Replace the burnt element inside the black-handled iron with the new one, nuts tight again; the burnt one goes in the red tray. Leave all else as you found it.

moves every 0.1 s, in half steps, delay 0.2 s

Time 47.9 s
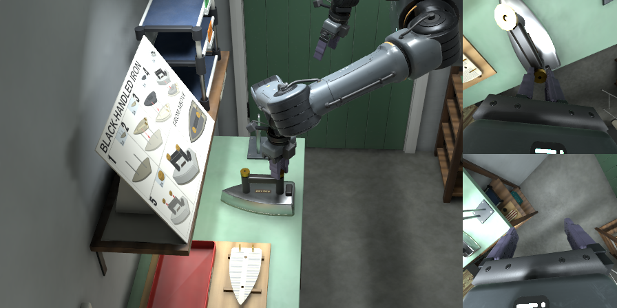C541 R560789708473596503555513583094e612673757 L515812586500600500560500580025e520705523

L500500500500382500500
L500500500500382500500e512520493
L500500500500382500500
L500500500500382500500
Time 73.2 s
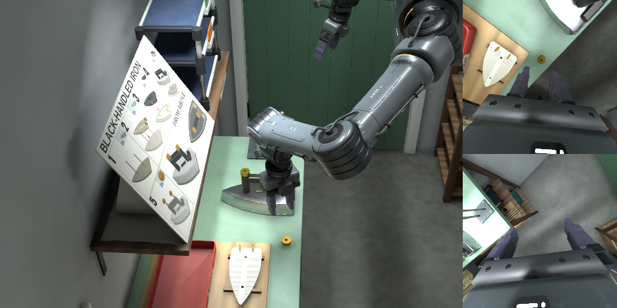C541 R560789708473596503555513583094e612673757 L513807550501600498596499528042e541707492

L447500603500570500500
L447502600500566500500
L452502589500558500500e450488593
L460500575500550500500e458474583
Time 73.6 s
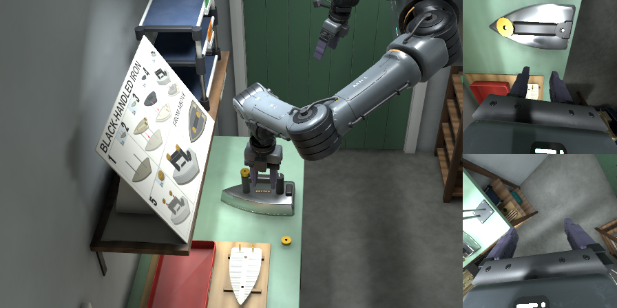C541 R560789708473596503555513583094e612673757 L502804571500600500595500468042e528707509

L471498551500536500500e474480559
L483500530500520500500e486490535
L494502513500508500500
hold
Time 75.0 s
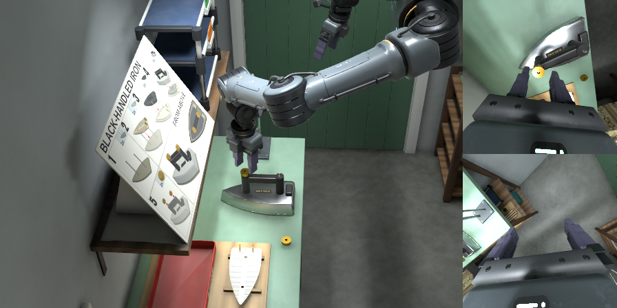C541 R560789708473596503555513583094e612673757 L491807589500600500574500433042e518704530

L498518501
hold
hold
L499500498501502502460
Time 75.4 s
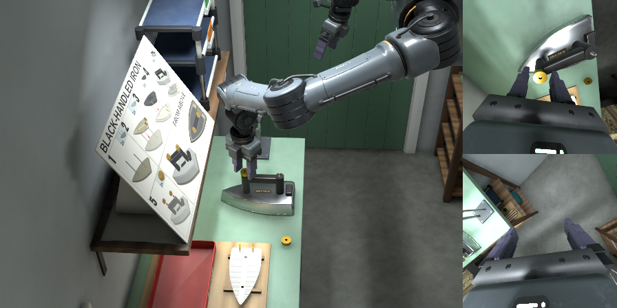C541 R560789708473596503555513583094e612673757 L490813589500600500574500433042e519707532

L499500498500500500460
L500500500500500500460
hold
L500500500500500500469
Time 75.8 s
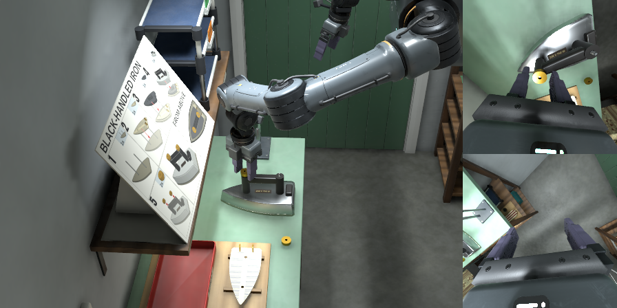C541 R560789708473596503555513583094e612673757 L490813589500600500574500433038e519708531

hold
L500500500
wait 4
L500502500500450500500
L500504500500400500500
L500504500500382500500
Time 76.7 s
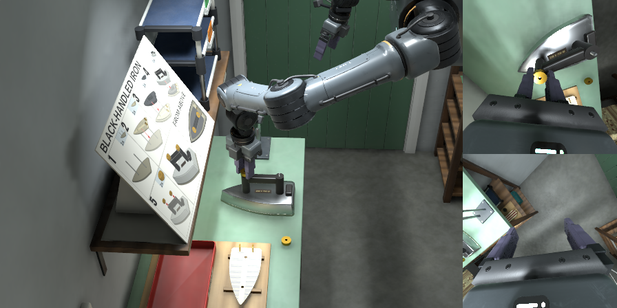C541 R560789708473596503555513583094e612673757 L490813589500600500577500436026e519708531

L500504500500382500500
L500504500500380500500
L500504500500380500500
L500504500501382502500
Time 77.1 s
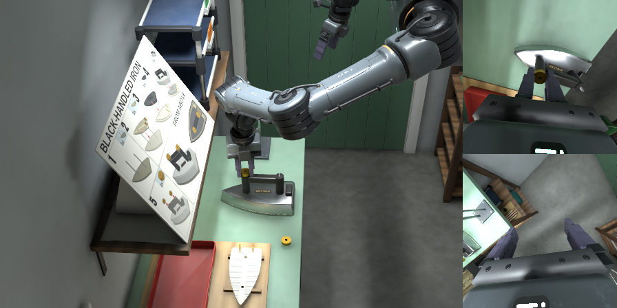C541 R560789708473596503555513583094e612673757 L490813589500600500598500518025e521713530

L500504500501380502500
L500504500500380500500e506510498
L500504500500382500500e500498500
L500504500500380500500e500500500
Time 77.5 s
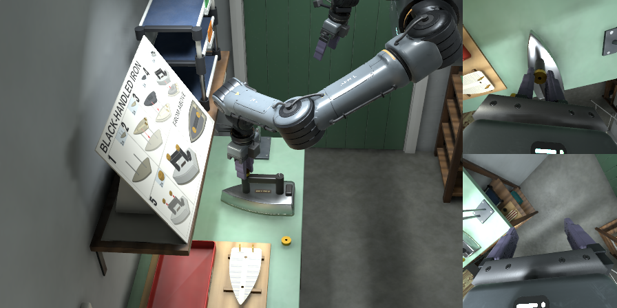C541 R560789708473596503555513583094e612673757 L490813589500600500547500588025e524719529

L501504502500380500500e500500500
L501502502500382500500e502502499
L501502502500380500500e502500499
L501502502500380500500e500498500
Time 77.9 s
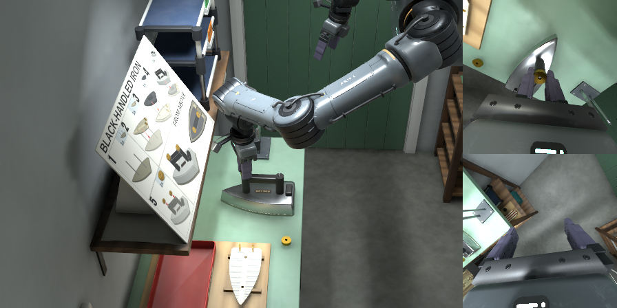C541 R560789708473596503555513583094e612673757 L490813589500600500460500592025e524719529

L501502502500382500500e500500500
L501502502500382500500e500500500
L501502502500382500500e502502499
L501502502500382500500e500498500
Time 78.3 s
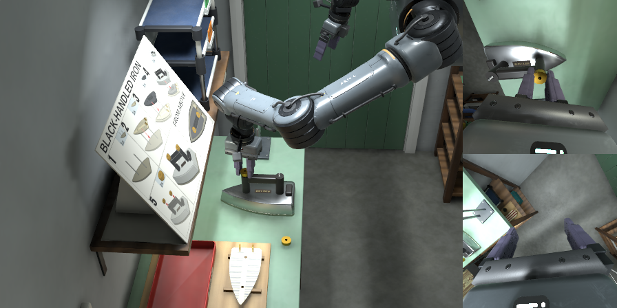C541 R560789708473596503555513583094e612673757 L490813589500600500403500526025e524719529

L501502502500380500500e500500500
L501502502500382500500e502500499
L499500503500382500500e500498500
L498500501500382500500e502502499
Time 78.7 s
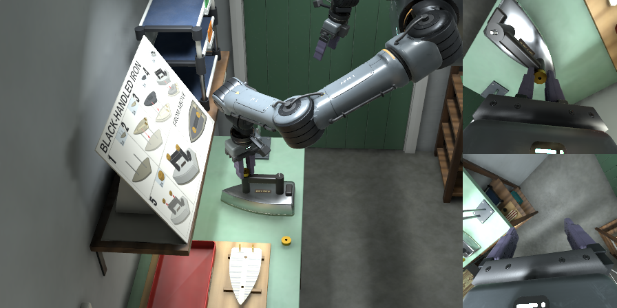C541 R560789708473596503555513583094e612673757 L490812589500600500420500440025e524719529

L498500501501390502511
L498500501501432502500
L498500501500476500500
hold
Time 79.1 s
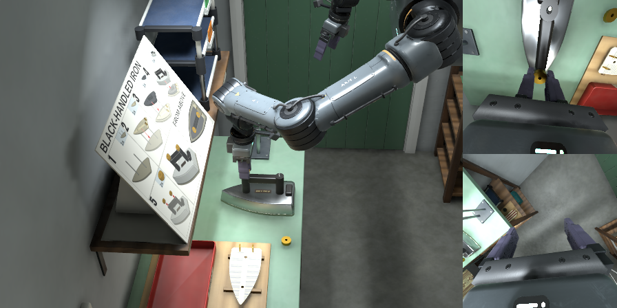C541 R560789708473596503555513583094e612673757 L490812589500600500489500401025e524720529

hold
L502500499
hold
hold
hold
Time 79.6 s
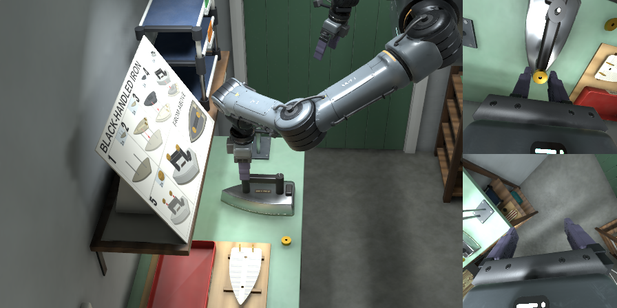C541 R560789708473596503555513583094e612673757 L490812589500600500494500400036e525721529

L500500500500550500500e486468500
L500500500500598500500
L497498499500616500500e483462503
L503502501500618500500
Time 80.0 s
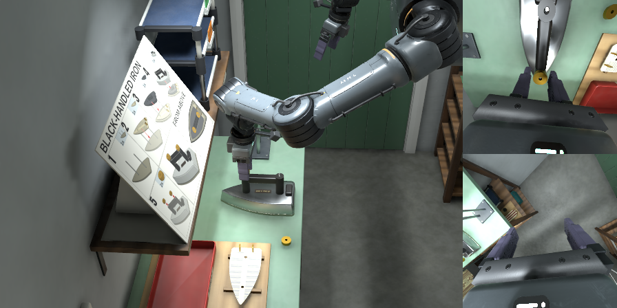C541 R560789708473596503555513583094e612673757 L490812589500600500468500405036e523718529

L500500500500618500500
L500500500500618500500
L498498501500618500500
L500500500500618500500
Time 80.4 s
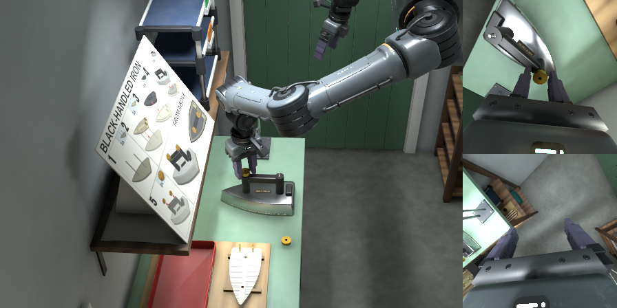C541 R560789708473596503555513583094e612673757 L490813589500600500406500465036e520711530

L501500502500618500500
L500500500500618500500
L500500500500618500500e488466515
L500500500500618500500
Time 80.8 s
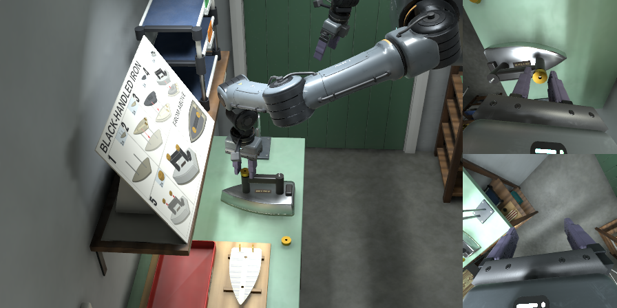C541 R560789708473596503555513583094e612673757 L490813589500600500414500552036e518706532

L500498500500618500500
L500500500500618500500
L500500500500618500500e491462523
L500500500500618500500
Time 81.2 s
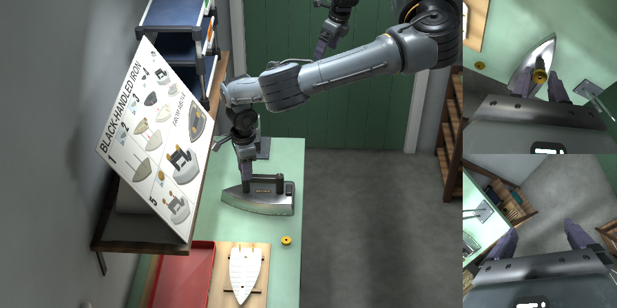C541 R560789708473596503555513583094e612673757 L490812589500600500487500599036e516699535

L498500501500618500500
L500500500500618500500e498484508
L502500499500618500500e499492503
L501500497500618500500e500494500
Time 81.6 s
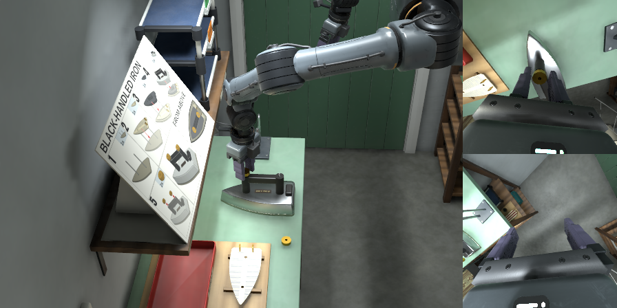C541 R560789708473596503555513583094e612673757 L490813589500600500570500572036e514692541

L498498501500618500500e501500497
L500500500500618500500e501504494
L500500500500618500500
L500500500500610500464
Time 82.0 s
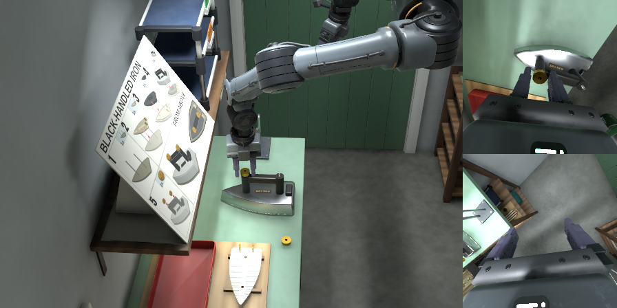C541 R560789708473596503555513583094e612673757 L490812589500600500600500490036e514691541

L498500501500570500500
hold
hold
hold
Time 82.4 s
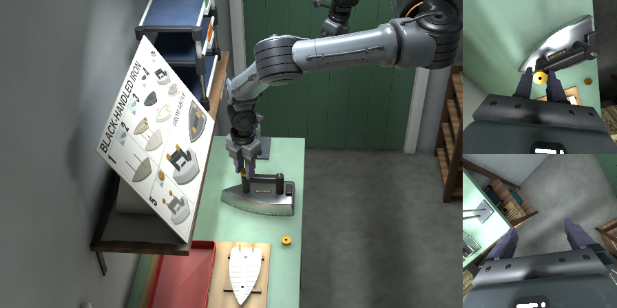C541 R560789708473596503555513583094e612673757 L490813589500600500574500432026e513687544

hold
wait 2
L501500502500450500500e505536471
L501500502500400500500e513564446
L500500500502382499500
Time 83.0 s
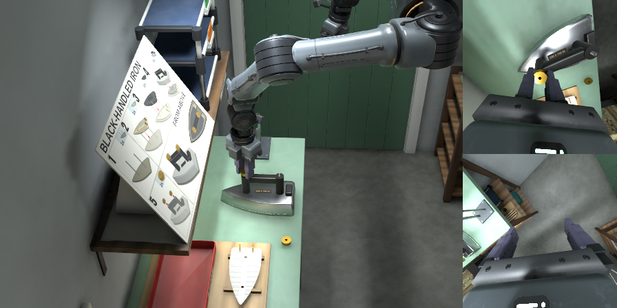C541 R560789708473596503555513583094e612673757 L490813589500600500577500436025e513687544

L500500500502382499500
L500500500500382500500
L500500500500382500500
L500500500501380502500
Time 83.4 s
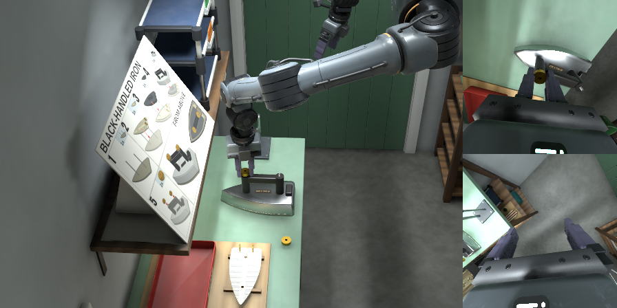C541 R560789708473596503555513583094e612673757 L490812589500600500598500518025e516699536

L500500500501380502500
L500500500500382500500
L500500500500382500500e507520493
L501500502500382500500
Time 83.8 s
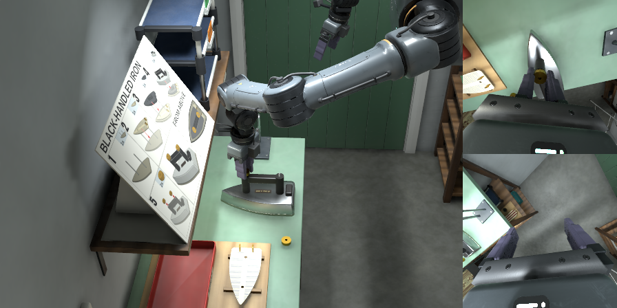C541 R560789708473596503555513583094e612673757 L490812589500600500546500589025e518706532

L501500502500382500500
L501500502500382500500
L501500502500382500500
L501500502500382500500
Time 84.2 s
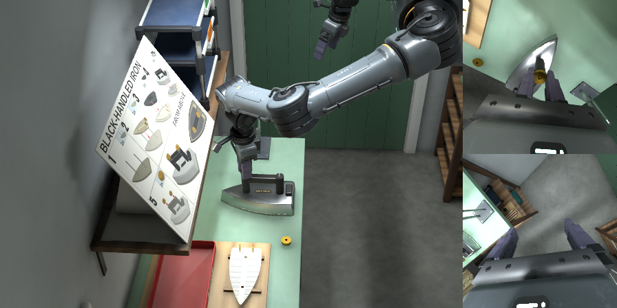C541 R560789708473596503555513583094e612673757 L490812589500600500460500591025e520712530

L501500502500382500500
L501500502501382502500e507512496
L501500502501382502500e501500497
L501500502502382499500e502502499
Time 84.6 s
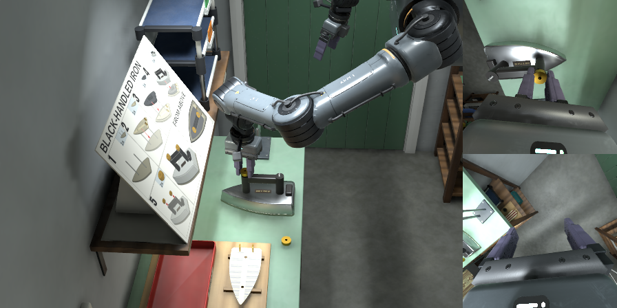C541 R560789708473596503555513583094e612673757 L490812589500600500403500525025e523718529

L501500502500382500500e500498500
L500500500500382500500
L500500500501382502500e501500497
L500500500501380502500
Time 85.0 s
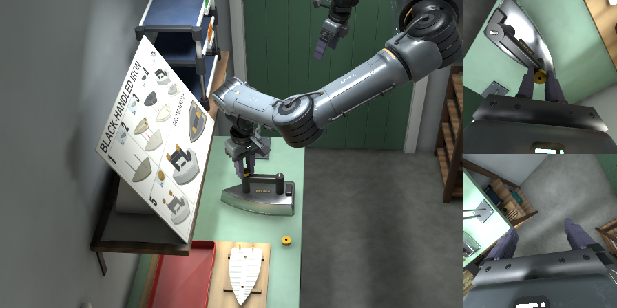C541 R560789708473596503555513583094e612673757 L490812589500600500420500441025e523718529

L500500500500388500511e499498498
L500500500500432500500
L500500500500476500500
hold
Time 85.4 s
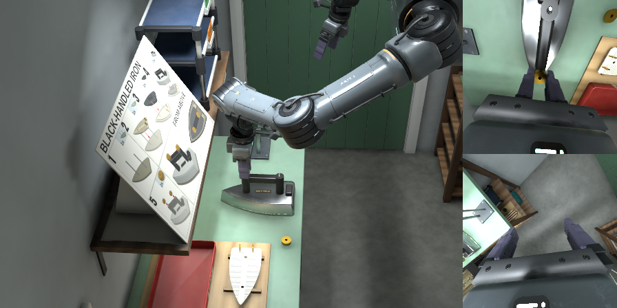C541 R560789708473596503555513583094e612673757 L490812589500600500489500401025e524719529

hold
L500500500
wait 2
L500500500500550500500e493482500
L500500500500600500500
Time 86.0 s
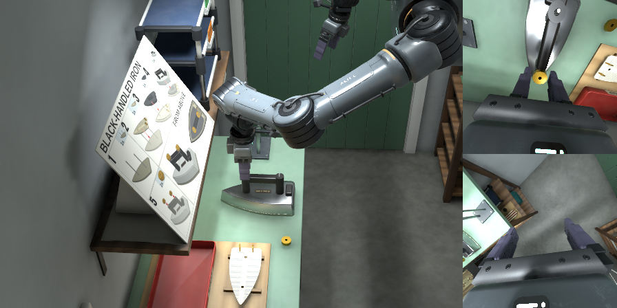C541 R560789708473596503555513583094e612673757 L490812589500600500494500400036e524719529

L498498501501618502500
L500500500500618500500
L500500500500618500500e485468507
L498498501500618500500
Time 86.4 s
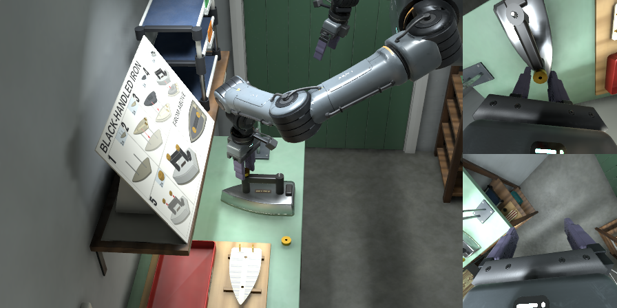C541 R560789708473596503555513583094e612673757 L490812589500600500430500428036e522715529

L500498500500618500500
L501500502500618500500
L500500500500618500500e486468516
L500500500500618500500
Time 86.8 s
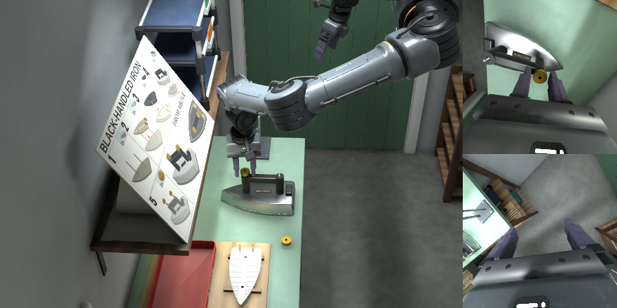C541 R560789708473596503555513583094e612673757 L490812589500600500400500509036e519708531

L499500498500618500500
L502500499500618500500
L500498500500618500500e488464522
L500500500500618500500
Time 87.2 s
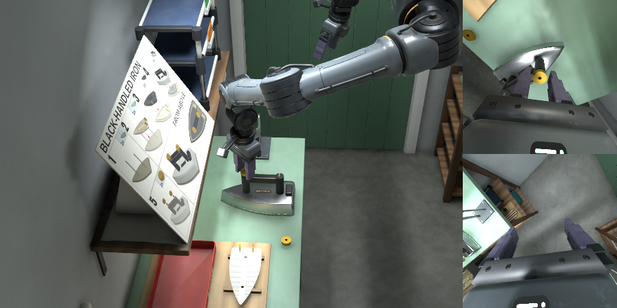C541 R560789708473596503555513583094e612673757 L490812589500600500445500584036e517702534

L498500501500618500500
L500500500500618500500
L501498502500618500500
L500500500500618500500e498486511
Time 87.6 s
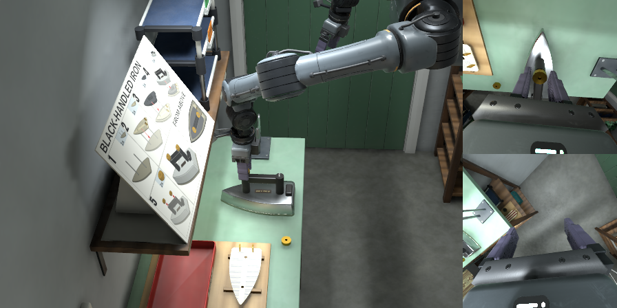C541 R560789708473596503555513583094e612673757 L490812589500600500532500595036e514694538

L500500500500618500500e500500500
L501500497500618500500e501502494
L500500500500618500500e501502497
L500500500500618500500e500498500
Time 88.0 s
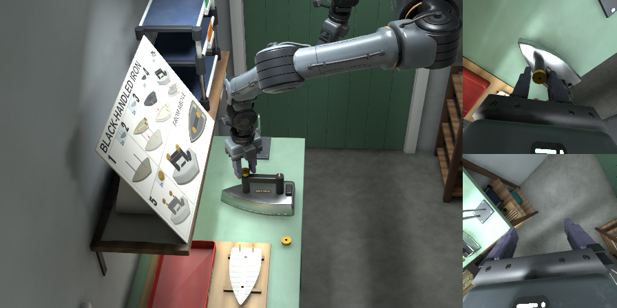C541 R560789708473596503555513583094e612673757 L490812589500600500594500535036e514691541

L500500500500618500500e499492506
L500500500500610500464
L500500500500568500500
L500500500500524500500
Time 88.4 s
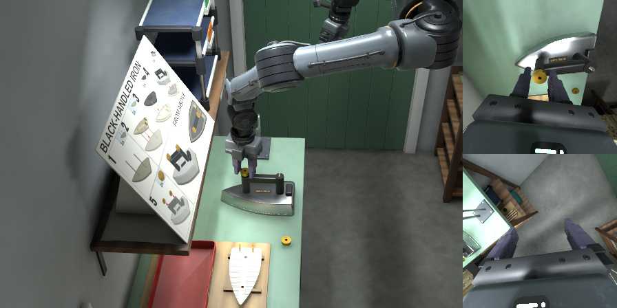C541 R560789708473596503555513583094e612673757 L490812589500600500586500449036e514690541

L500500500
hold
hold
hold
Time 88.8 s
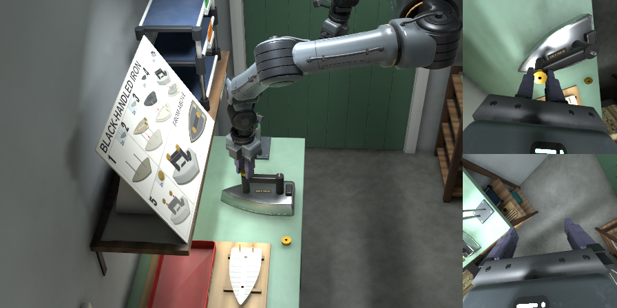C541 R560789708473596503555513583094e612673757 L490812589500600500574500432025e513688543

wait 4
L501498502
hold
hold
L501498502502452499500e505532471
L501498502502402499500e511562453
L499498498500382500500
L499498498500380500500
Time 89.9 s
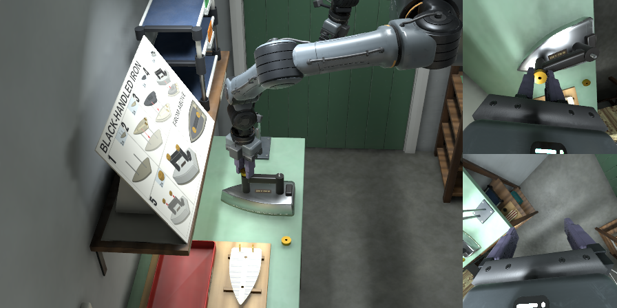C541 R560789708473596503555513583094e612673757 L490812589500600500583500444025e514691541

L499498498500382500500
L500498500500382500500
L500498500500380500500
L500498500500382500500
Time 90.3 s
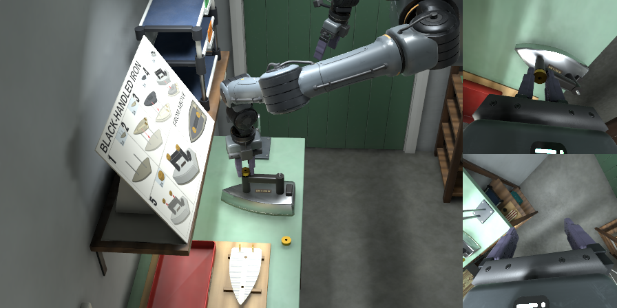C541 R560789708473596503555513583094e612673757 L490812589500600500596500529025e516701534

L500498500500382500500
L500498500501382502500e507520493
L500498500501382502500
L500498500500382500500
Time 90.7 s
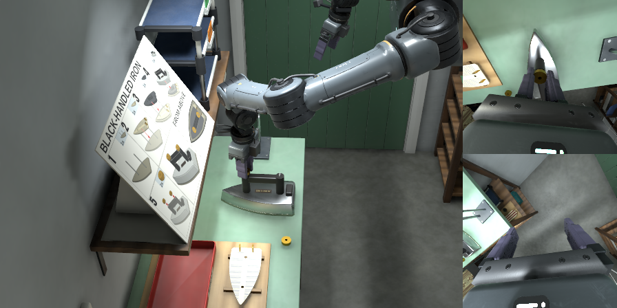C541 R560789708473596503555513583094e612673757 L490812589500600500536500593025e519708531

L500498500500382500500
L500498500500382500500
L500498500502382499500
L500498500502382499500e510520496
